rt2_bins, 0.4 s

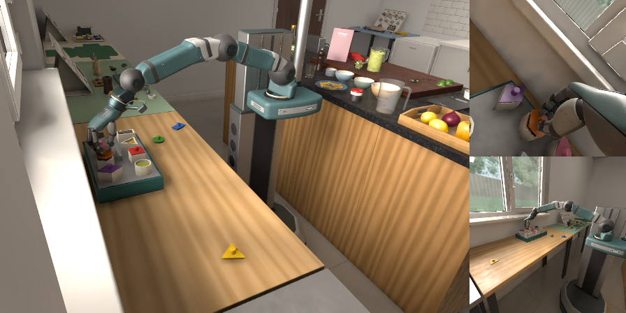R 214 -772 116, 0 -3 -100, 19 -98 3, 8, tips 15 34 125, 24 57 126, 6 58 125. Base. Camera 1252 -864 643, -77 42 -48, 46 89 5

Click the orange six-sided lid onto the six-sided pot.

0 127 128 125 131 126 124 255 128 128 128 128 128 128 128 128 128 128 128 128
